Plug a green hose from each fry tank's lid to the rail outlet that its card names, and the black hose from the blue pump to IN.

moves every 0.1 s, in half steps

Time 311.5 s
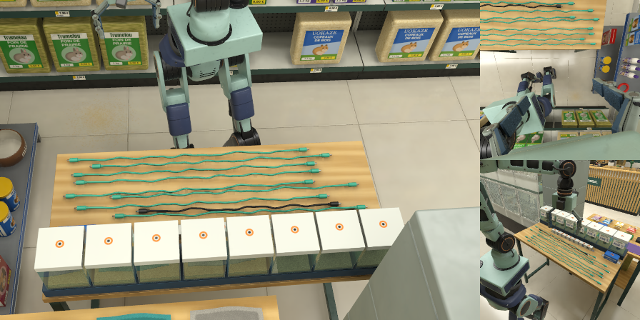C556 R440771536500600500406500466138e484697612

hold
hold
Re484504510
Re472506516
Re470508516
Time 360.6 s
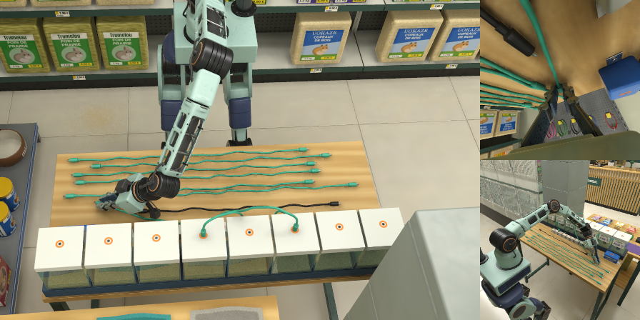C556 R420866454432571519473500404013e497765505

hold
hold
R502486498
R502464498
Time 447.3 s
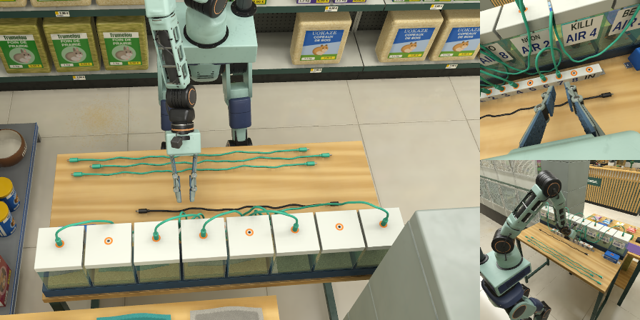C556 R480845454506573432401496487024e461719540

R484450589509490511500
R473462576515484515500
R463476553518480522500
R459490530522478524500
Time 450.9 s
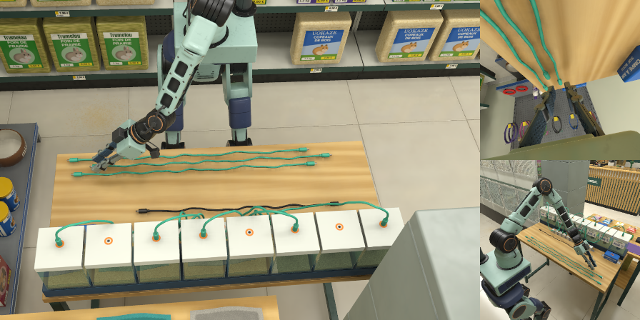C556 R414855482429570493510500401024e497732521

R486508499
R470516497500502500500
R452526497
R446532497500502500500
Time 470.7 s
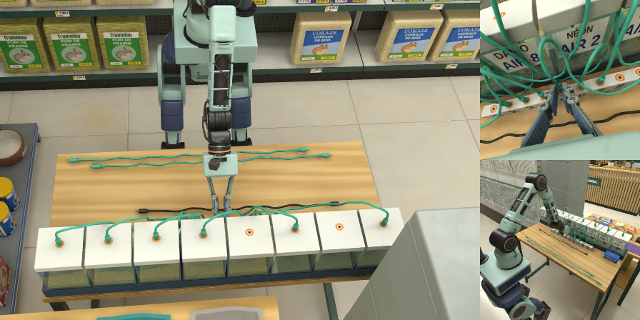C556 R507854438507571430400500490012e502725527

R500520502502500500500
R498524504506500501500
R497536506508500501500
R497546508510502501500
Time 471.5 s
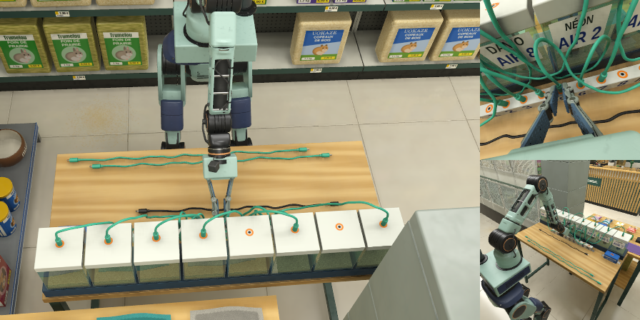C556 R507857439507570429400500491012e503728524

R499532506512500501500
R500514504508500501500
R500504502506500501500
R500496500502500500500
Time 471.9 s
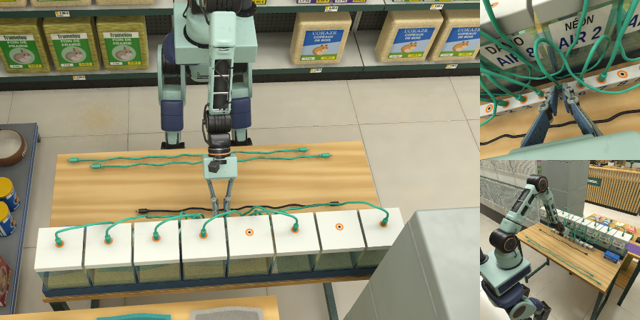C556 R507857439507570429400500491012e503727525

R500494500
hold
hold
R500494500498500500511
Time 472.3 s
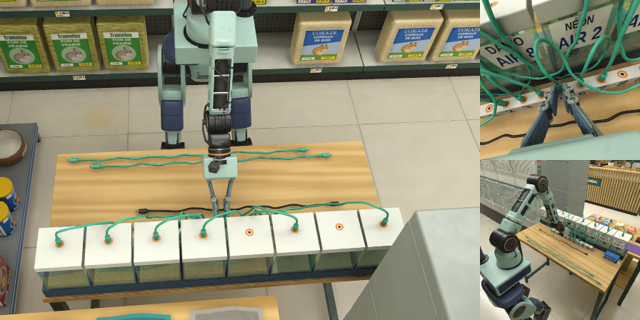C556 R507856439507571430400500491012e503727525

hold
hold
hold
R499498510502500500500
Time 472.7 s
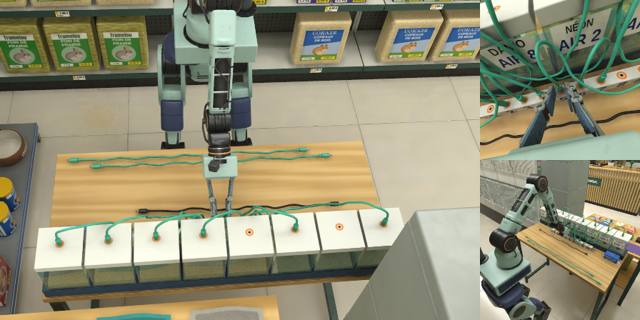C556 R507856439507571429400500491024e503727525

R497486528502502498500
R495470550502502498500
R491456571504504496500
R491446590507506495500
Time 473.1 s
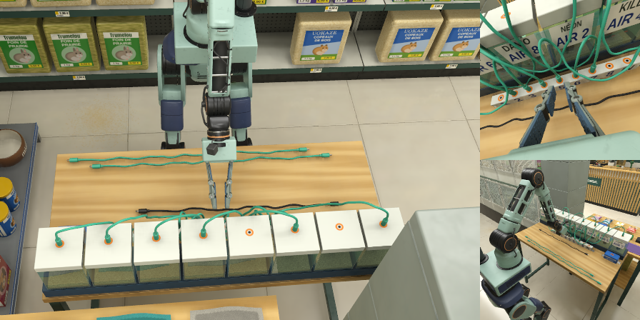C556 R506848451506572431400503493023e501719533

R491444594507506495500
R502452589511508493500
R514462582517514488500
R528474567524518482500
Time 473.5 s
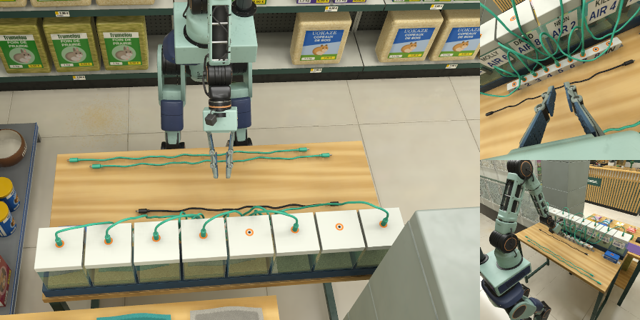C556 R508838470507578437401510502024e499706550

R538490544526522480500
R544502526526522480500
R546504520526522480500
R544502522524522480500
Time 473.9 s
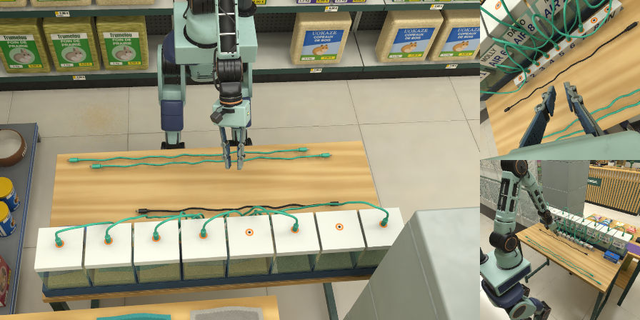C556 R516838476510587452405523522024e500703556

R546502522526522480500
R546504522526520480500
R544504522524522480500
R542502522524522480500
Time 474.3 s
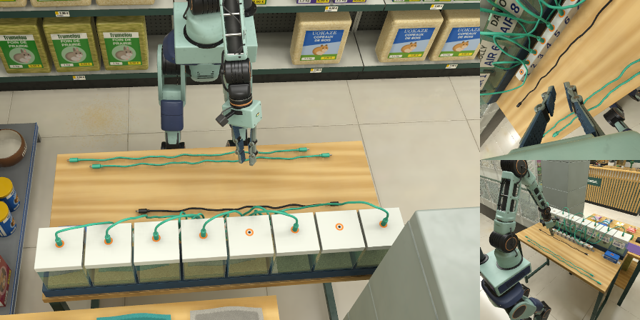C556 R526839481516593466415530542024e501704556

R544502522524520478500
R542502520524522478500
R544502522524522480500
R546502524524520480500
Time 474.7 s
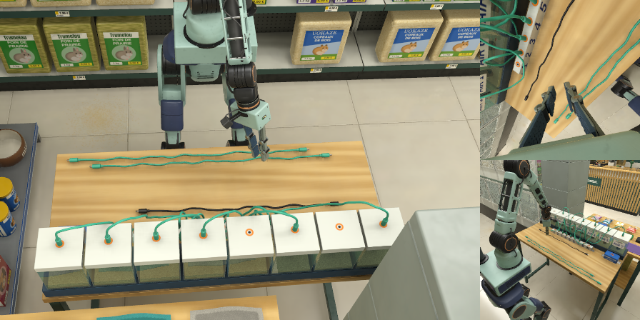C556 R535839485525594478426533559024e500705553

R546504522524522480500
R544504520524522480500
R546508522526522480500
R546510522524522478500
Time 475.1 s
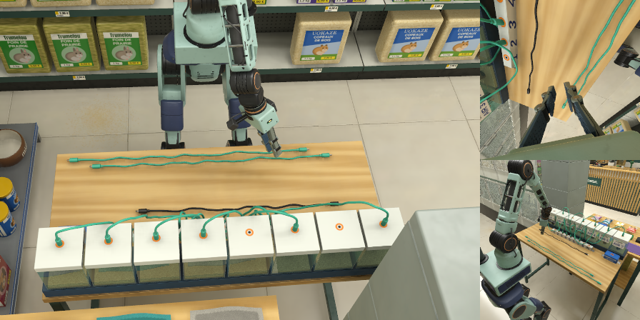C556 R546840491537592492444529578024e500707549

R546514524524522478500
R546518524524522480500
R548522525524522480500
R550524525524520480500
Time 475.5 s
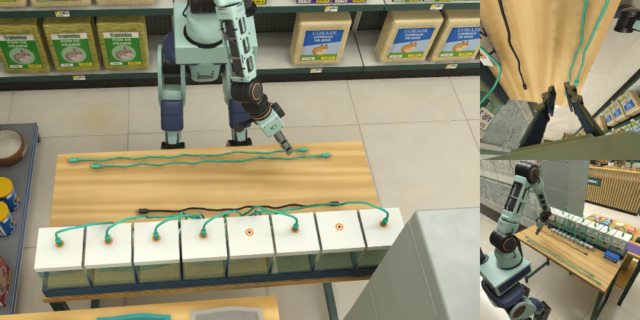C556 R556844496550586501462521590024e498712542

R548526525524520480500
R550530525524522480500
R550532525524522480500
R546528524522520480500
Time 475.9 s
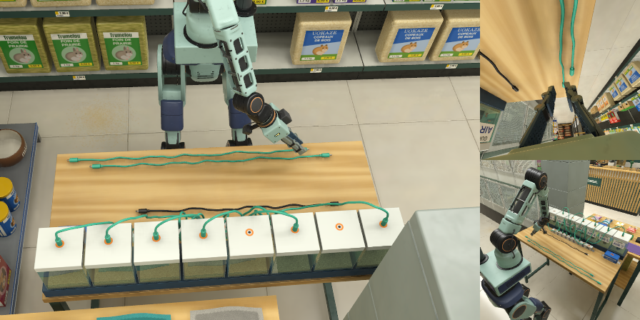C556 R566850501562578506477510597024e495720531

R538524520520518484500
R529518515515514489500
R517510508507508493500
R508504505502504496500
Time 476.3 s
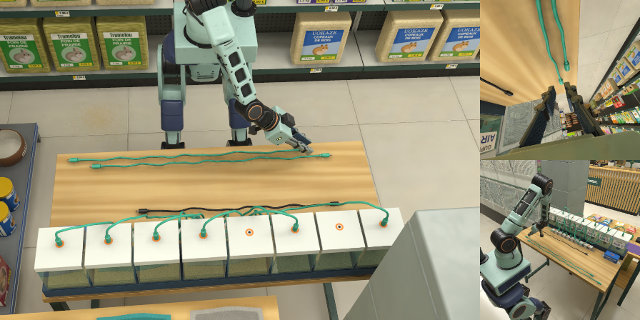C556 R573854504570571508488501599024e492727525

R504504504502502498500
hold
hold
hold
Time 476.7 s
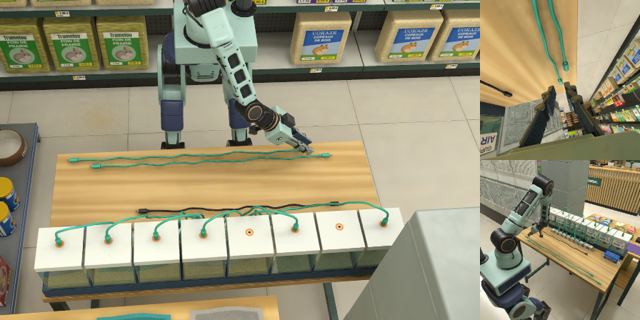C556 R573854504570571508489500599024e491727524

R514508501
R530518503
R548528507
R556534507500502500500
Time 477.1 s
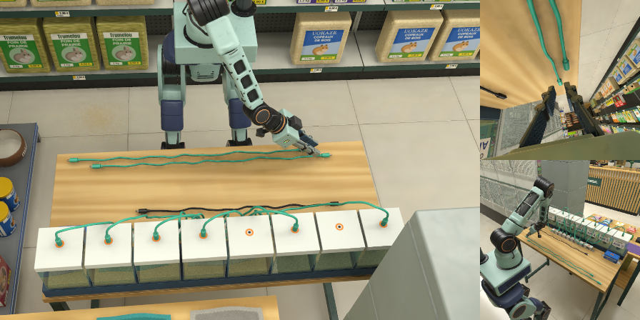C556 R581859505570571508489500599024e494731521

R552536507
R538536506
R522530502e496538478
R506524501
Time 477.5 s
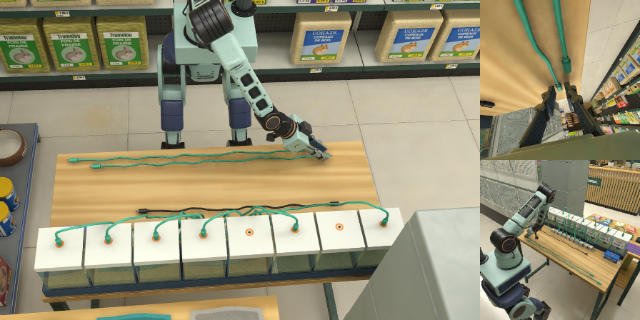C556 R588866506570571508490500599023e496741515

R500512500
R498506500
hold
R498506500500500500490
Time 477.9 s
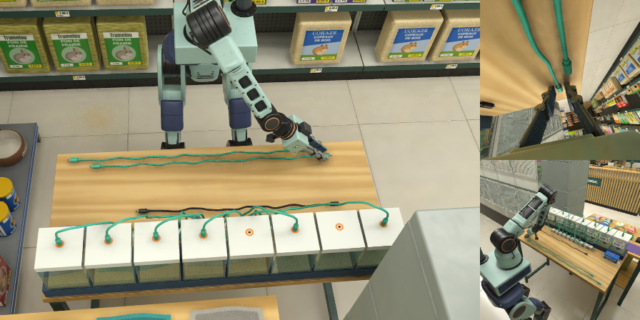C556 R588867506571570507490500599023e495742514

R498506500500500502490
R498506500502500502490
R500504500502500502484
hold
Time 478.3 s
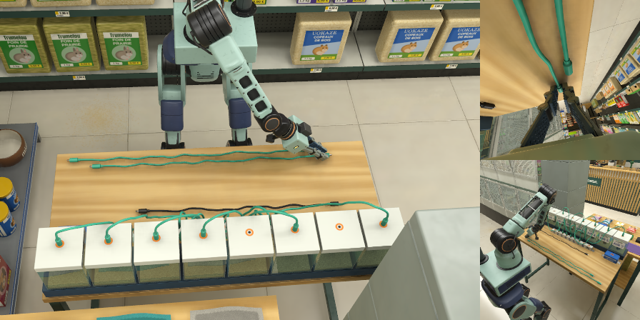C556 R588867506570571507490500599013e496742514

hold
hold
hold
R500504502500500500500
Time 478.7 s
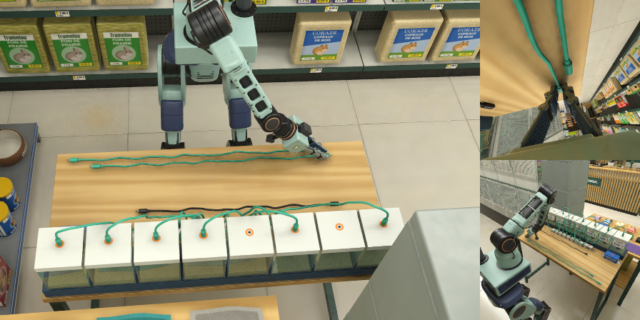C556 R588867506570571507490500599012e496742514

hold
hold
R500484502
R500462500500500502500
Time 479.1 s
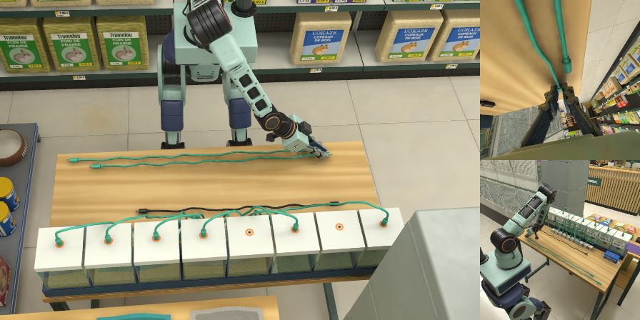C556 R588864506570571507490500599012e495741515

R501432494496498504500
R497418488491492507500
R498432480485486513500
R499458472480482516500
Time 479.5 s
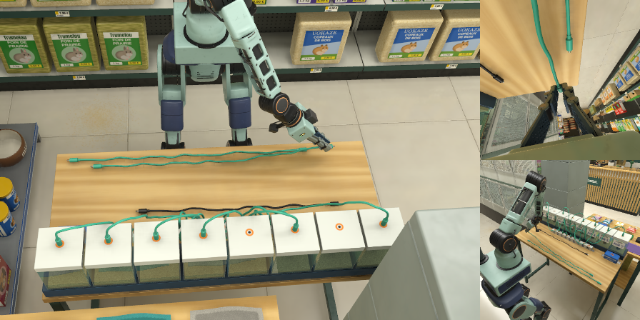C556 R588851504566575506484506599012e502725527

R497470466478478518500
R495472465476478520500
R497474468476478520500
R497476468476480520500
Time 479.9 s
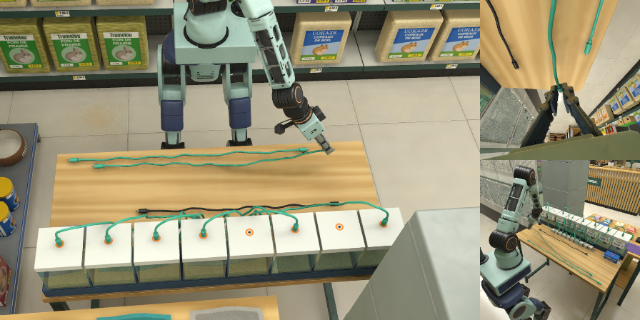C556 R587844496552585502464520591012e512718537

R495476465476478520500
R497474468476478520500
R497474468476480520500
R497474468476480518500
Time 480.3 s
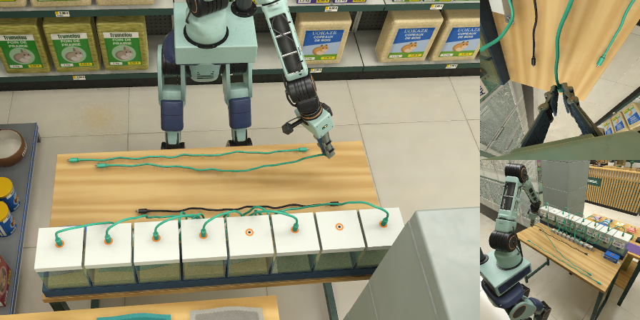C556 R586839489541591495449528581012e520715545

R495474467474478518500
R495474465474478520500
R497474468476478520500
R497474468476478520500
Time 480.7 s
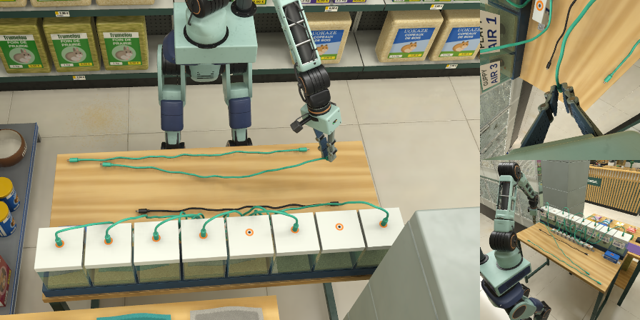C556 R585833482530594484432533566012e525713551

R495474465476480520500
R497472466476480520500
R497474468476478520500
R497474468476478520500
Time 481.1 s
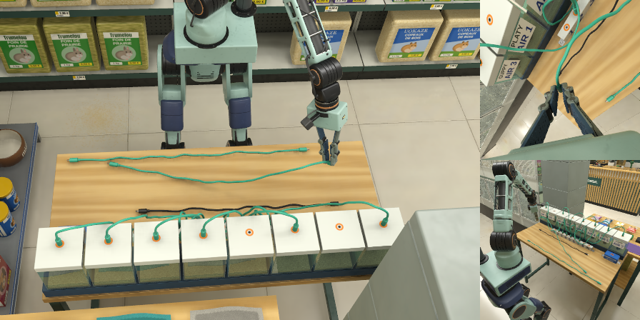C556 R584826474518593469417531545012e530713556

R495474467476480520500
R495474467476480520500
R497474468476478520500
R497474468476478518500
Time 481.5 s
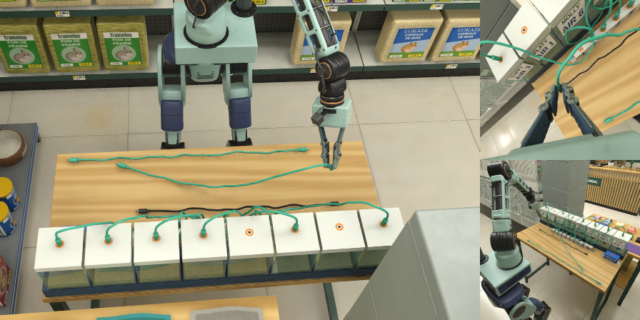C556 R583821467511589455407525526012e534713561

R497474466476478518500
R495472465476480520500
R495472467474480520500
R497472468474478520500
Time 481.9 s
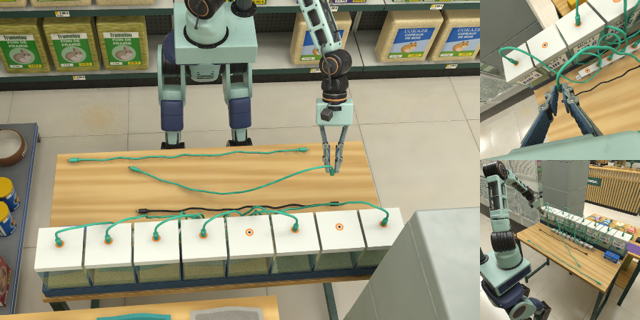C556 R582815460507581441401514507012e537713565

R498474462476478520500
R499476450476480518500
R503482426481484514500
R507488404487488511500
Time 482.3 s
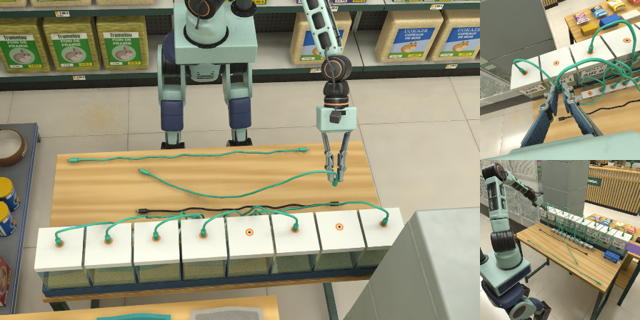C556 R582810446506572431400501492012e542717565

R508498392493494505500
R508504394
R509504408
R507504428
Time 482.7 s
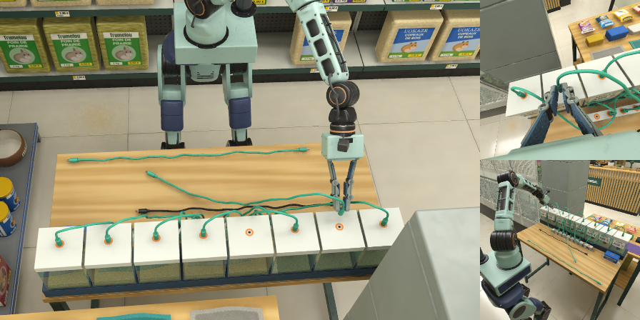C556 R584810425506571430400499491012e542726548

R504508460
R502510482
R500510496
hold
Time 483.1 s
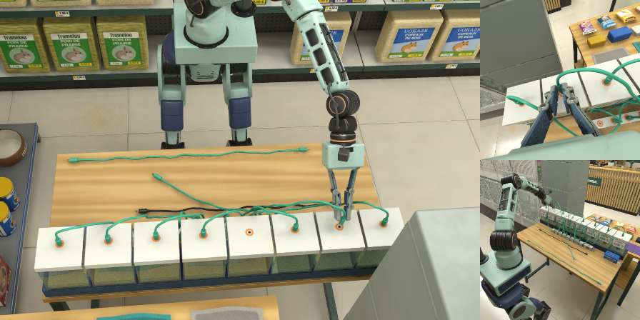C556 R584812421507571430400500490012e542730543

R500502502
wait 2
R500500500
R500502500
R500510500
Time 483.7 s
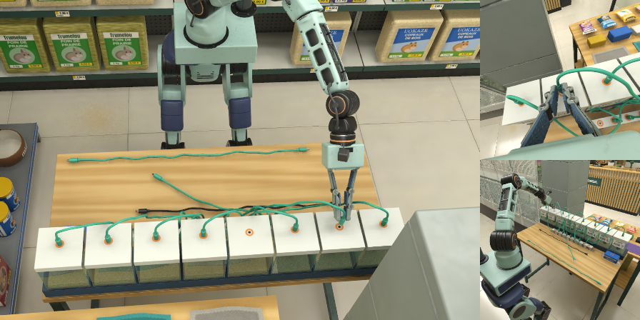C556 R584813422507571430400500491012e542730543

R498516500
R498518500
R500518500
R500522500502500500500
